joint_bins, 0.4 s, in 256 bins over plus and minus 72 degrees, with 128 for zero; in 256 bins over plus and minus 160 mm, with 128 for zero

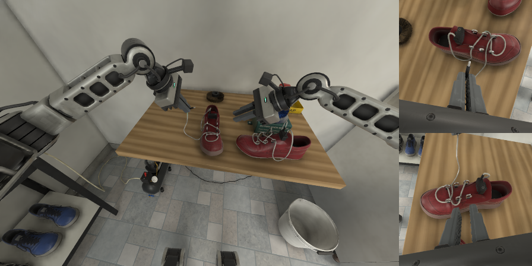R joints 66 53 -64 102 -80 55 -58, 500 -112 143, 26 71 -65, 94 -2 35, 15. L joints 70 34 -58 101 -106 82 -36, 510 67 164, 31 -42 -85, -93 2 -36, 4. Torso joints 406. Base. Camera 121 3 432, 71 3 -71, 5 -100 0

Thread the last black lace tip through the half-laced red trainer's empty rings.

124 118 122 129 116 119 137 35 116 121 117 124 112 115 130 0 128 128 128 128
